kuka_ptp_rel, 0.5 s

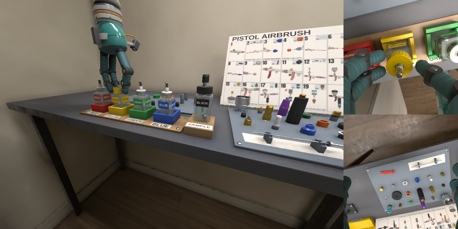R joints 147 71 -74 120 129 -98 -5, 352 -119 260, 0 0 -100, 0 100 0, 126, tips 0 -75 146, 12 74 147, -12 74 147. L joints 121 115 -90 133 -76 83 -50, 359 364 82, -1 0 -100, -6 -100 0, 38, tips 0 28 145, 12 -27 147, -12 -27 147. Torso joints 361. Base. Head 34 20. Camera 169 52 122, 77 53 -35, 56 -83 0

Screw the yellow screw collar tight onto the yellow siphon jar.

L: PTP_REL {A1 1.23, A2 -0.22, A3 -1.34, A4 -0.46, A5 -0.08, A6 -0.07, A7 51.76}
